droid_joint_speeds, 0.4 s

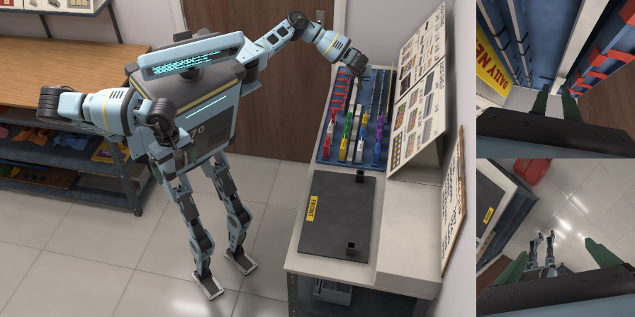R joints 6 141 37 114 142 -84 44, 352 -250 434, 0 0 -100, 0 -100 0, 110. L joints 97 109 -111 83 57 -71 -64, 99 834 83, -36 50 -78, -80 -59 -1, 26. Torso joints 473. Base. Camera 1312 -636 1448, -60 38 -70, 61 79 -10

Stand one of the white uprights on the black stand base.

[0.00, 0.00, 0.00, 0.00, 0.00, 0.00, 0.00, 0.00, -0.01, -0.03, -0.06, -0.07, 0.02, 0.08, -0.01, 0.76, 0.000, 0.000, 0.000, 0.000]
